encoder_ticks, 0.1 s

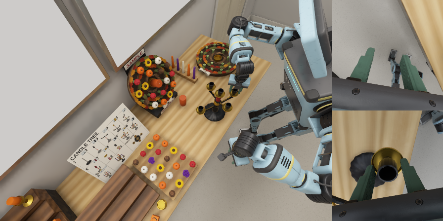R joints 123 26 -92 117 -83 88 -158, 396 -64 176, 0 0 -100, -93 36 0, 43. L joints 127 57 -85 92 -83 105 -137, 519 361 270, 0 0 -100, 10 -99 0, 44. Torso joints 417. Base. Camera 750 533 1113, 8 -46 -88, -99 3 -11
3453,2346,998,3379,1105,3047,247,43,3496,2692,1087,3094,1105,3243,485,44,417,0,0,2048

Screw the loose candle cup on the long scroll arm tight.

3452,2346,999,3379,1105,3048,241,43,3496,2692,1087,3095,1105,3243,485,45,417,0,0,2048
